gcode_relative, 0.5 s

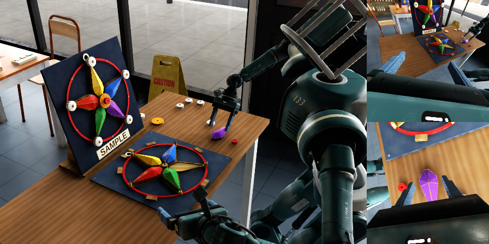R 358 -335 52, 29 49 -82, 86 -51 0, 69. L 437 421 289, 50 -79 -36, -87 -48 -13, 110. Base. Camera 361 1120 975, 9 -84 -53, -100 -10 -1

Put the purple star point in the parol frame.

T1 G91 G1 X4.8 Y9.1 Z-25.7 A0.0 B0.0 C0.0 S62.2
